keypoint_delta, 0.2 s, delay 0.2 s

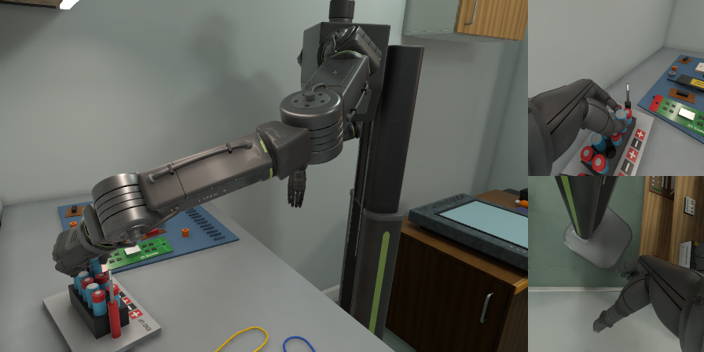R 151 481 1273, 2 80 60, -6 60 -80, 81, tips 13 -10 103, 18 89 104, 3 90 105, -11 90 102, -24 88 86. L -272 324 520, -3 83 56, 100 -2 8, 6, tips 13 -26 105, 14 -51 106, 6 -37 53, -8 -36 47, -18 -35 43. Base. Camera 1285, 1 31 95, 100 -3 0

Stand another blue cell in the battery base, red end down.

R500500500500500500500500500t500500500 L500513501505500499496500498t500501500i500497500m500500500r500500500l500500500 B500500500
